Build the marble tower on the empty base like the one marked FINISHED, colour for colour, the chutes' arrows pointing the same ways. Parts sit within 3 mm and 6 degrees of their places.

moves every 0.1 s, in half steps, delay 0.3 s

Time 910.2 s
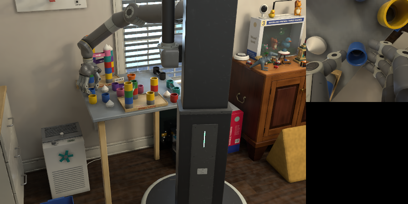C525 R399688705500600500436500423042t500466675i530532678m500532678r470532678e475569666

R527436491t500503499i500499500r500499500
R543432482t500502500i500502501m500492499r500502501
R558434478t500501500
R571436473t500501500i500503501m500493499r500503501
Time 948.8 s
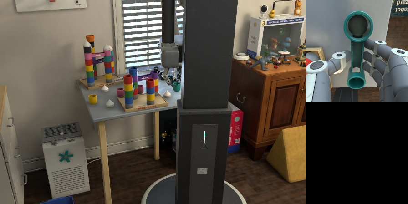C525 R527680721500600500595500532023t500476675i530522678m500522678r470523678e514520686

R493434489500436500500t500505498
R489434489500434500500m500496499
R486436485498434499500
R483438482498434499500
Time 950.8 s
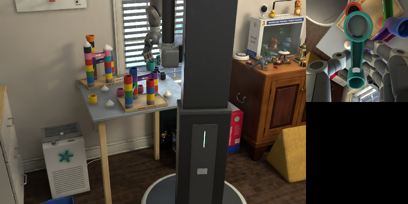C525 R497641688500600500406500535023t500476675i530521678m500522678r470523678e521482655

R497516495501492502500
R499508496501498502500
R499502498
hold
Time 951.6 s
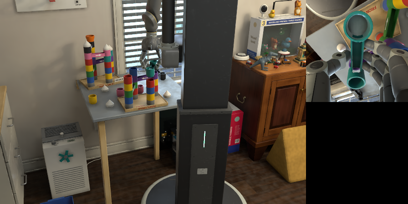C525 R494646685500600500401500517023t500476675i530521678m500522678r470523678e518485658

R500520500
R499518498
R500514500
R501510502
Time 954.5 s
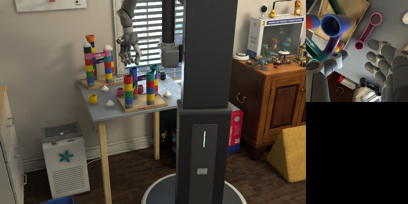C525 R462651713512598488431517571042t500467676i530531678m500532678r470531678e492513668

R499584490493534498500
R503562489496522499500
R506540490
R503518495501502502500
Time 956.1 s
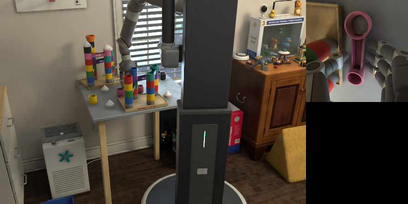C525 R459690711510597477462526589035t500470676i530528678m500528678r470526678e486546678

Rt500502499i500499499m500498499r500499499
Rt500509497i500496498m500496498r500496498
Rt500516494i500493497m500493497r500493497
R502496499t500515495m500492498r500493498
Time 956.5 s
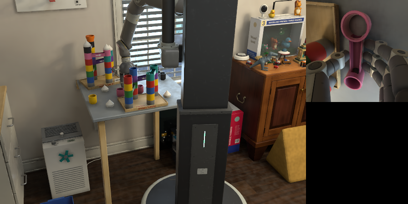C525 R459692711510597477462525589027t500473676i530523678m500523678r470523678e486547678

R502472499t500514495i500492498r500492498
R500444500t500513496m500491497
R497416505
R498400507t500512496
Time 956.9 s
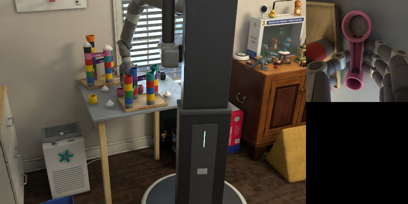C525 R459691711510597477462525589023t500476674i530523677m500523678r470522677e486545677

R496394509
R498394507t500511497
R503394495498502499500m500492498r500493498e510426468
R507396480t500510497i500493498e513422462
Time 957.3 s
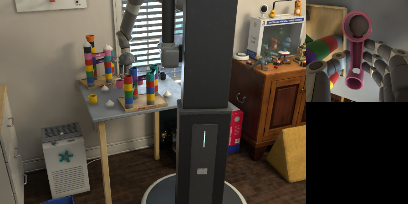C525 R458672712509597477462525589023t500476674i530523678m500522678r470522678e489528674

R513402462499502498500
R521410447499502498500
R527424431t500510497m500493497
R530438420498502499500t500509497i500494498r500494498
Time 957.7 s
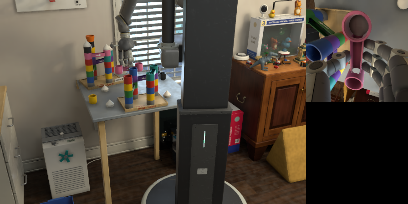C525 R459649710509597477463525590023t500476675i530522678m500522678r470522678e492510666

R532452411
R533462406498502499500
R536478402
R537492403499502498500
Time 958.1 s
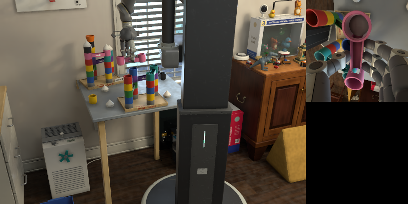C525 R465634694509597477464525590023t500475675i530522678m500522678r470522678e499493654

R533510413
R527522429498502501500
R517530454
R508530477
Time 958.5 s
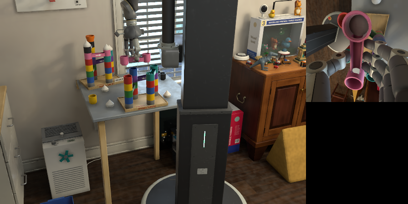C525 R473630673509597477466525591023t500475675i530522678m500522678r470522678e505483644

R504518491
hold
hold
hold
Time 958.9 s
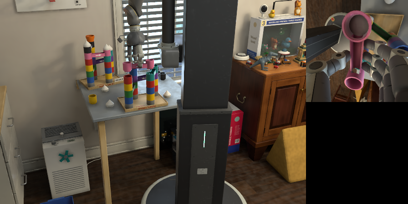C525 R476636664509597476466525591023t500475675i530522678m500522678r470522678e504484644

hold
R499510498507500502500
R499520498511500503500
R501522498509498504500
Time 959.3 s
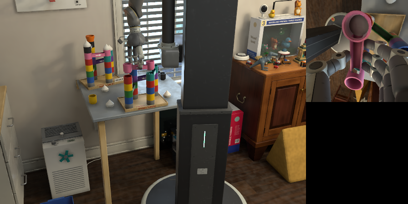C525 R476636664509597476466525591023t500475675i530522678m500522678r470522678e504484644

R502520499
R500518500
R500516500
R500512500
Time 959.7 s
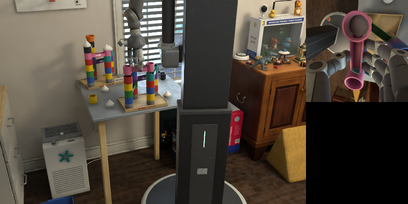C525 R476640664507598482465519592023t500475675i530522678m500522678r470522678e502485644

R500506500
R500502500
hold
hold
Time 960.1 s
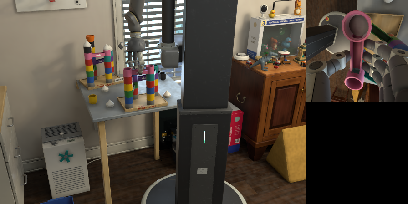C525 R476644664507598482465519592023t500475675i530522678m500522678r470522677e501486645

Rt500505499i500497499m500496499r500497499
Rt500501500i500500501m500500501r500500501
R500500500t500499500i500502500m500502500r500502500
R500494500t500497500i500503500m500503500r500503500
R500474500t500496499i500504499m500504499r500504499
R498446501t500501500i500499500m500499500r500499500
R488422501502502499500t500492500i500508500m500508500r500508500
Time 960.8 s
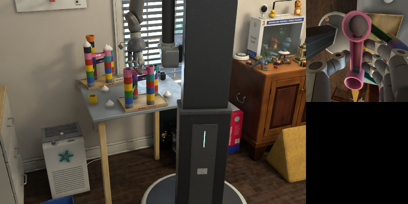C525 R476643664506598482465519592027t500473675i530524678m500524678r470524678e501486645

R474416505502504499500t500488501i500513501m500513501r500513501
R449434511502504499500t500487500i500513500m500513500r500514500
R428462517504506501500t500491500m500509500r500509500
R412496519504508501500t500495500i500504500e455522495
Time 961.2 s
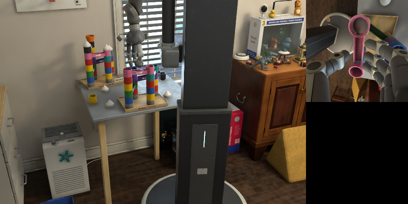C525 R473628665506598483467518593040t500467675i530531678m500531678r470531678e508478637

R404524519504508501500
R404542521507508502500
R410554520507510502500
R416560518507510502500
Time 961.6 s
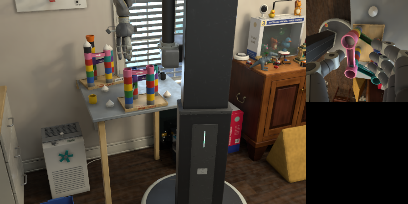C525 R455626669505599486471515595057t500459675i530539678m500539678r470539678e500482635

R418566518507508504500
R420570517507508504500
R424572516507508504500
R426576517507508504500
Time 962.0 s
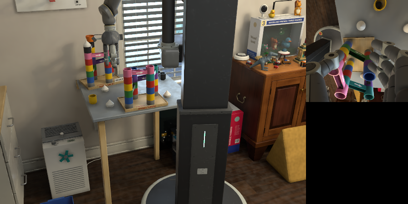C525 R436638673503599490478510597057t500459675i530539678m500540678r470539678e485496638

R428578517507510504500
R432582516509510502500
R438584514509508502500
R447580512507506504500
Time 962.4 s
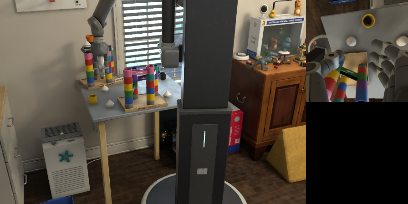C525 R419655676502600495484506599057t500459675i530539678m500540678r470539678e472513640

R459572511505506505500
R475556507505504503500
R486540504
R494520502
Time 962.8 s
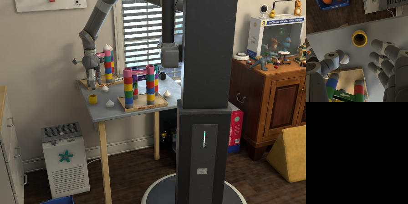C525 R407672679501600499490501599057t500459675i530539678m500540678r470539678e464533640

R501506502
hold
hold
R500514500
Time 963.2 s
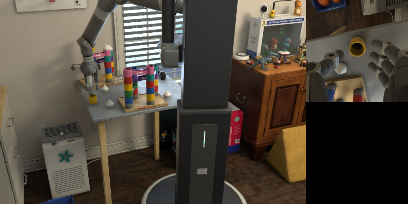C525 R405677679501600500490500600057t500459675i530539678m500540678r470539678e462538640

R500530500
R500536500
R500532500501502502500
R502526499t500503500i500498500m500498500r500499500
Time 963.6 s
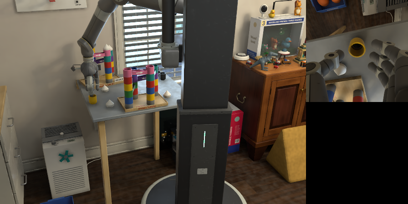C525 R405681679501600500490500600057t500459675i530539678m500540678r470539678e462540640

R502520499i500496500m500497500r500497500
R500514500t500504500i500495500m500495500r500495500
R500508500t500504500i500495500m500495500
Rt500504500i500495500m500495500r500495500
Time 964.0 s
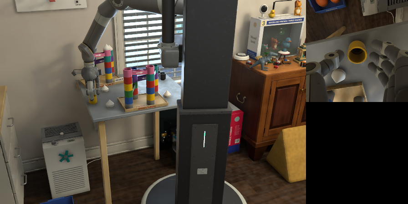C525 R405687679500600500491500600055t500460675i530538678m500538678r470539678e461545641

Rt500504500i500496500m500495500r500495500
R500500500t500504500i500497500
Rt500506499i500497499m500497499
R500496500t500511498i500494499m500494499r500496499
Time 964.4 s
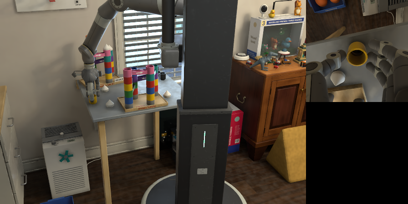C525 R405688679500600500491500600045t500464675i530532678m500533678r470533678e461546641

R502472499t500512497i500494498m500493498r500495499
R504444501t500509498i500496499r500497499
R515418502t500507499i500497500r500497500
R532404504t500503500i500499501m500492499r500500501
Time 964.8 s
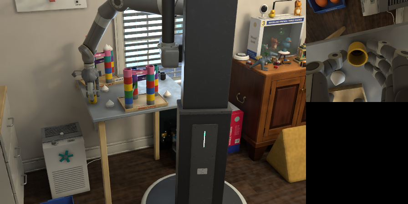C525 R405686679500600500491500600041t500469675i530527677m500533678r470529677e461544641

R550402510t500501500i500501501m500493499
R563408512t500501500m500494499r500502500
R571416512t500500499i500502500r500502500
R578420513t500500499i500502500m500495499
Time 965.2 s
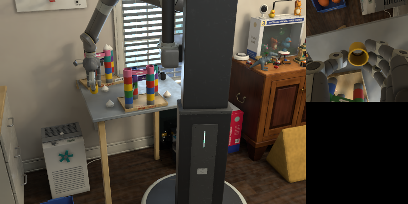C525 R412666681499600501491499600041t500469675i530525677m500533679r470527678e466525640

R582426513t500501500
R587428514t500501500i500502500r500501500e555428496
R591432515t500502500i500501500m500495499e557432495
R591438515e559436497
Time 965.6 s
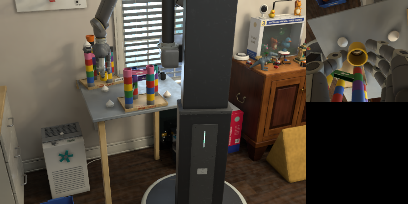C525 R428649683499600501491499600042t500467675i530527678m500532678r470529678e478505640

R596444518i500499500e562442498
R598450518
R593464515
R580482512
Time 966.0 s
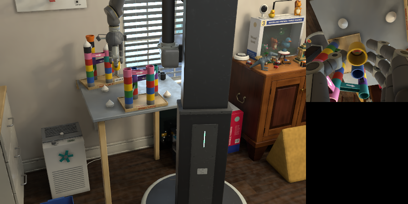C525 R448635687499600501491499600042t500466676i530528678m500532678r470529678e492490639

R554504510
R529518507
R511516503m500496499
R504506499499500498500
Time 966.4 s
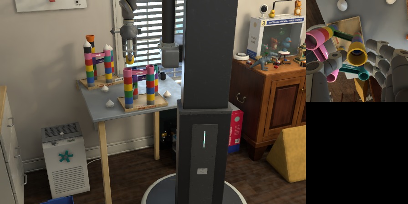C525 R465630689499600501491499600042t500466676i530527677m500532678r470530678e502483640

hold
hold
R498510501
R498518501
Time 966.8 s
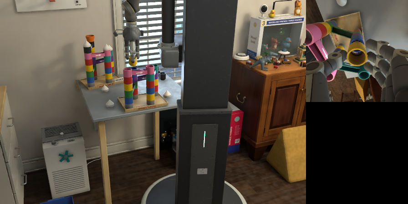C525 R467632690500600500491500600042t500466676i530527677m500532678r470530678e501484641

R500522500
R501520502
R501516502
R500514500500498500500
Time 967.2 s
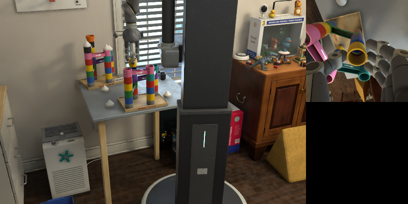C525 R466636690500600500491500600042t500466676i530527677m500532678r470530678e499486642

R500512500
R500508500
hold
hold
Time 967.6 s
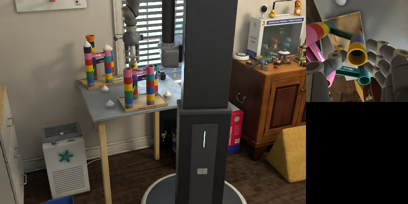C525 R466639690500600500490500600042t500466676i530527677m500532678r470530678e498488644

Rt500501500m500498500
R500500500t500500499m500499500
R500498500t500498500i500502500m500502500r500502500
R500496500t500497500i500503500m500503500r500503500
R499480502t500496500i500505500m500504500r500505500
R489466505t500493500i500510500m500506500r500508500
R463478510t500495500
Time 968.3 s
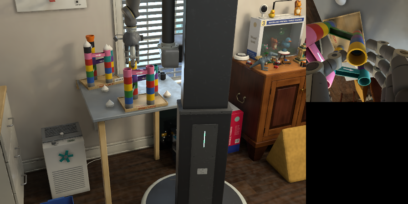C525 R466639690500600500490500600044t500465676i530528678m500533678r470530678e498488644

R435504513i500507500
R415530506r500502500
R409548493
R419560474
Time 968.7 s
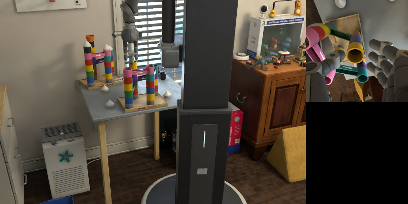C525 R461635691500600500490500600055t500460676i530537678m500538678r470538678e496489643

R430568461
R443572449
R455576439
R471580435
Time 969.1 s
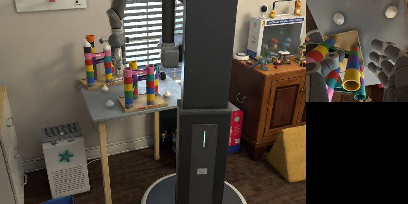C525 R442646688501600500490500600056t500459676i530539678m500539678r470539678e482501643

R479582437
R488578445
R495572456
R500558475
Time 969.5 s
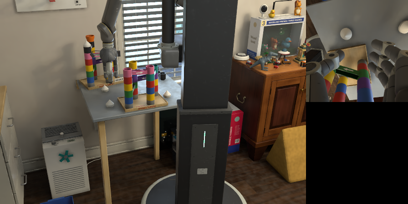C525 R433663675501600500490500600056t500459676i530539678m500539678r470539678e472513639

R501540489
R501518496
hold
R500498500
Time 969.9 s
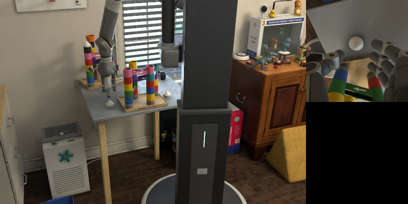C525 R432678668501600500490500600056t500459676i530539678m500539678r470539678e467522639

hold
R500504500
R500520500
R500538500
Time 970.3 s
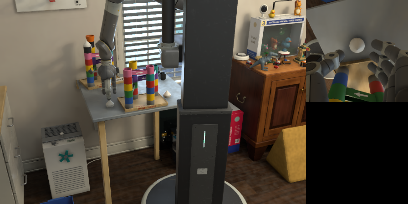C525 R432679667500600500490500600056t500459676i530539678m500539678r470539678e467522639

R500548500
R502546501m500499499
R502538501t500503500i500499500m500498499r500499500
R502528499i500497500m500496500r500497500
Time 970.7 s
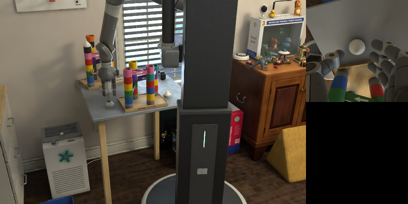C525 R432685667501600500490500600056t500459676i530539678m500539678r470539678e465528640

R500518500t500505500i500496500m500496500r500496500
R500512500t500504500i500496500m500496500r500495500
Rt500505500i500496500m500495500r500496500
Rt500504500i500496500r500496500
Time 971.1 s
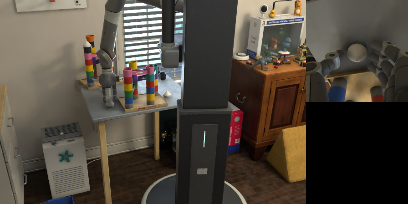C525 R432693667501600500490500600052t500461676i530538678m500537678r470537678e464534642

Ri500496500r500497500
Rt500505499i500498500
R500496500t500510497i500496499m500495499r500496499
R500472500t500513496i500496499m500493498r500495499
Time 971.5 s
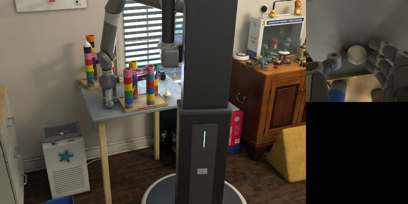C525 R432694667500600500490500600043t500465676i530533678m500532678r470532678e464534642

R499444502t500510497r500496499
R492420508500504500500t500508499i500497500m500490498r500497500
R490406515500508500500t500505500i500499500m500491499
R491398519500518500500t500503500m500492499r500500501
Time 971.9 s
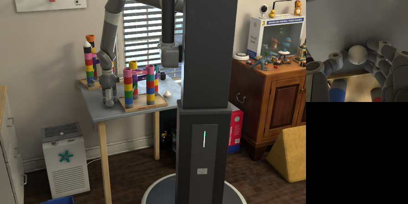C525 R432689667500600500490500600041t500470674i530529677m500534678r470528677e465529641

R498394515498528501500t500501500i500502501m500493499r500501501
R508394514498538499500r500502501
R520396513499542498500t500499500i500503501m500494499r500502500e530432457
R534400512499544498500m500495499r500502500
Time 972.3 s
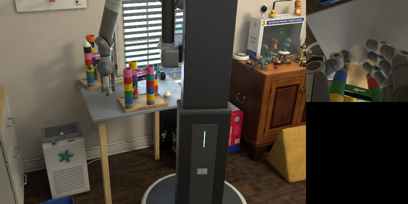C525 R430669671499600500501500600041t500470675i530527677m500534679r470527677e471513636

R545406507499544498500i500502500r500502500
R561414505500544500500
R573424503500544500500t500501500
R585436500499544498500m500495499
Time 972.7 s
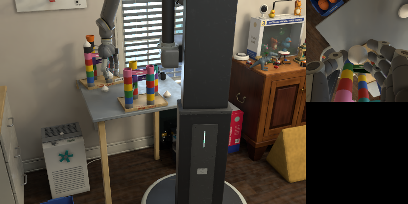C525 R436646673499600500532500595042t500467676i530530678m500533679r470529678e480497628

R592446496499544496500t500502500
R599458492499544498500t500503500
R603470491499544498500i500499500
R607482490499544498500
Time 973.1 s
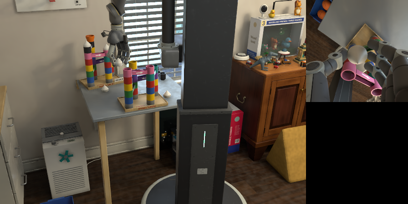C525 R452630673499600500562500579042t500467676i530531678m500533678r470530678e493484622

R603492489499544498500m500496499
R594504490499540498500t500502499i500501500
R582512491499532498500m500497499
R558518493499520498500t500501499
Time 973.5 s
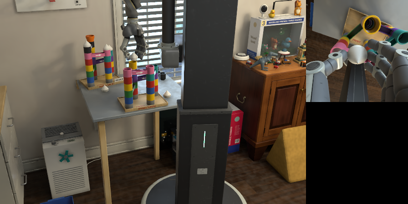C525 R475624671499600500584501554042t500467676i530530678m500532678r470530678e505475619

R534522495499508498500
R514514498499502498500t500502500m500496499
Rt500505499i500499500m500495499r500499500
R502500499t500506499i500498500
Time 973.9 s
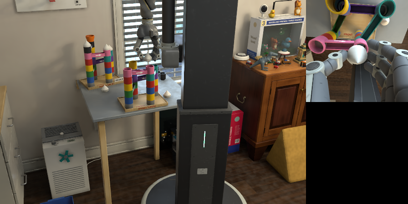C525 R490627669499600500594501535042t500467676i530531678m500532678r470530678e509474621

hold
R500502500t500504499i500499500m500496499
R500510500t500502499
R499520498t500501500i500501500r500501500
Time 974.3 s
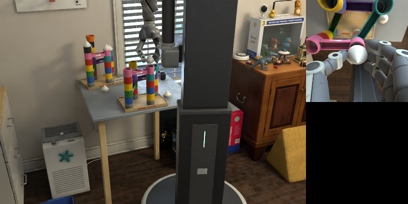C525 R492628669500600500594500535041t500468676i530530678m500532678r470529678e508474621

R499522498m500496499
R500520500
R500518500i500501500
R500514500
